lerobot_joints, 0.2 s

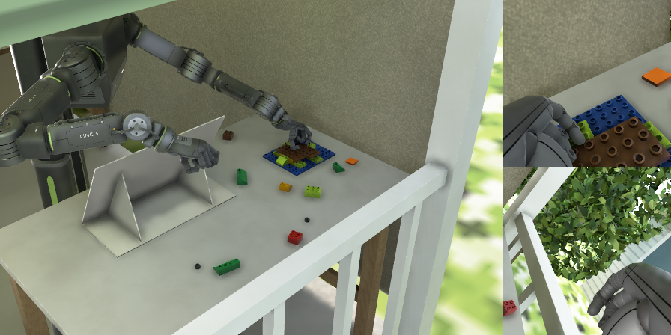R joints 104 113 -103 128 64 -39 26, 412 -442 276, 34 0 -94, 94 0 34, 15, tips 14 20 91, 14 59 91, 5 37 62, -8 34 55, -17 33 50. L joints 55 7 -65 47 13 -58 102, 687 74 30, 25 -29 -92, -73 -68 2, 20, tips 15 -17 89, 14 -63 91, 6 -37 63, -8 -34 55, -18 -33 50. Torso joints 764. Base. Camera 546 -1660 1077, -1 84 -55, 100 2 0
{"right_j1.pos": 103.6, "right_j2.pos": 113.2, "right_j3.pos": -103.2, "right_j4.pos": 128.5, "right_j5.pos": 64.1, "right_j6.pos": -38.9, "right_j7.pos": 25.5, "right_grip.pos": 19, "right_thumb_x.pos": 13.8, "right_thumb_y.pos": 20.0, "right_thumb_z.pos": 90.8, "right_index_x.pos": 14.1, "right_index_y.pos": 58.8, "right_index_z.pos": 91.3, "right_middle_x.pos": 5.2, "right_middle_y.pos": 36.6, "right_middle_z.pos": 62.4, "right_ring_x.pos": -8.1, "right_ring_y.pos": 34.2, "right_ring_z.pos": 55.4, "right_little_x.pos": -17.5, "right_little_y.pos": 33.0, "right_little_z.pos": 49.7, "left_j1.pos": 54.7, "left_j2.pos": 6.6, "left_j3.pos": -65.0, "left_j4.pos": 47.3, "left_j5.pos": 13.4, "left_j6.pos": -57.6, "left_j7.pos": 102.1, "left_grip.pos": 25, "left_thumb_x.pos": 15.2, "left_thumb_y.pos": -17.3, "left_thumb_z.pos": 88.9, "left_index_x.pos": 13.7, "left_index_y.pos": -62.7, "left_index_z.pos": 90.9, "left_middle_x.pos": 5.6, "left_middle_y.pos": -36.7, "left_middle_z.pos": 62.8, "left_ring_x.pos": -8.0, "left_ring_y.pos": -33.6, "left_ring_z.pos": 55.1, "left_little_x.pos": -18.1, "left_little_y.pos": -32.9, "left_little_z.pos": 49.8, "t1.pos": 764.1, "forward.pos": 0.0, "left.pos": 0.0, "turn_left.pos": 0.0}

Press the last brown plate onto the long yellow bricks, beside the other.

{"right_j1.pos": 103.7, "right_j2.pos": 113.4, "right_j3.pos": -102.9, "right_j4.pos": 128.6, "right_j5.pos": 64.5, "right_j6.pos": -39.2, "right_j7.pos": 25.3, "right_grip.pos": 19, "right_thumb_x.pos": 13.7, "right_thumb_y.pos": 20.1, "right_thumb_z.pos": 90.5, "right_index_x.pos": 14.1, "right_index_y.pos": 58.8, "right_index_z.pos": 91.3, "right_middle_x.pos": 5.2, "right_middle_y.pos": 36.7, "right_middle_z.pos": 61.6, "right_ring_x.pos": -8.1, "right_ring_y.pos": 34.3, "right_ring_z.pos": 54.8, "right_little_x.pos": -17.2, "right_little_y.pos": 32.9, "right_little_z.pos": 49.6, "left_j1.pos": 54.1, "left_j2.pos": 8.2, "left_j3.pos": -64.8, "left_j4.pos": 51.2, "left_j5.pos": 13.2, "left_j6.pos": -59.8, "left_j7.pos": 102.3, "left_grip.pos": 39, "left_thumb_x.pos": 6.2, "left_thumb_y.pos": -6.3, "left_thumb_z.pos": 94.9, "left_index_x.pos": 12.7, "left_index_y.pos": -66.7, "left_index_z.pos": 92.9, "left_middle_x.pos": 5.6, "left_middle_y.pos": -36.7, "left_middle_z.pos": 62.3, "left_ring_x.pos": -8.1, "left_ring_y.pos": -33.7, "left_ring_z.pos": 55.1, "left_little_x.pos": -18.0, "left_little_y.pos": -32.9, "left_little_z.pos": 49.9, "t1.pos": 762.9, "forward.pos": 0.1, "left.pos": -0.1, "turn_left.pos": 0.0}
